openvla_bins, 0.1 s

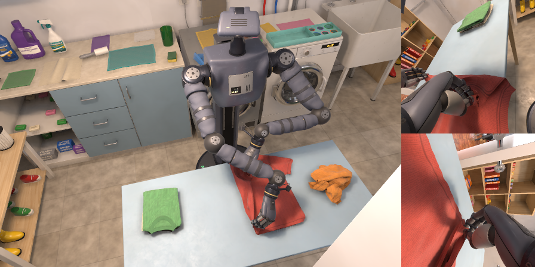R 253 397 1226, -58 63 51, 22 73 -65, 0, tips 17 48 121, 21 60 126, 5 55 124, -13 52 122, -27 54 109. L 235 173 1434, 6 66 75, 61 -62 49, 0, tips 17 -46 121, 22 -59 126, 4 -53 123, -13 -52 121, -28 -54 109. Base. Camera 1237, -6 -66 -75

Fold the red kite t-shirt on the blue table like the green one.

128 128 128 130 133 123 0 127 117 133 129 134 130 128 132 130 128 131 128 128 130 128 128 128 128 128 128 128 0 128 128 128 128 128 128 128 128 128 128 128 128 128 128 128 128 128 128
